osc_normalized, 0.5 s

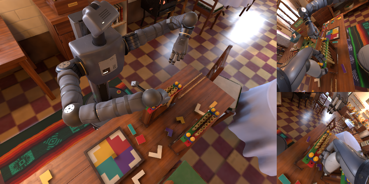R 504 35 1055, 0 0 -100, -13 99 0, 0, tips 21 44 80, 18 45 124, 6 43 74, -10 40 66, -22 38 59. L 380 280 1121, 2 -2 -100, -49 87 -2, 25, tips 15 -27 124, 24 -67 125, 6 -67 126, -10 -40 66, -22 -38 59. Base. Camera 685 -312 1730, -36 40 -84, 65 75 8

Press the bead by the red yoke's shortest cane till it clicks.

[0.060, 0.351, -0.017, 0.001, 0.004, -0.087, 1.00, 0.000, 0.000, 0.000, 0.000, 0.000, 0.000, 0.000, 0.000, 0.000, 0.000, 0.000, 0.000, 0.000, 0.000, 0.000, 0.000, 0.000, 0.000, 0.000, 0.000, 0.000, 0.48, 0.000, 0.000, 0.000, 0.000, 0.000, 0.000, 0.000, 0.000, 0.000, 0.000, 0.000, 0.000, 0.000, 0.000, 0.000, 0.000, 0.000, 0.000]
